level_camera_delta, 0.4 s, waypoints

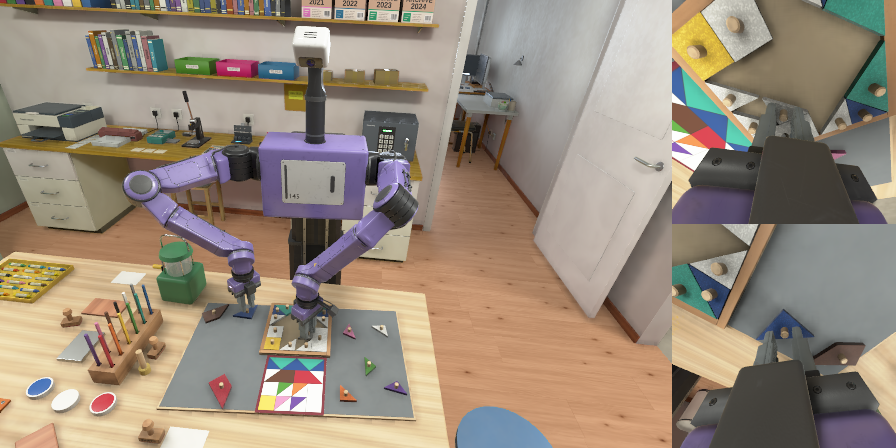R -267 857 895, 0 100 0, -72 0 -70, 23. L -55 870 800, 0 100 0, 63 0 78, 23. Base. Camera 907, 2 51 86, 100 -4 0

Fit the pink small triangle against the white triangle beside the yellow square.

R500499499500500500500 L502485500500498500500 B500500500
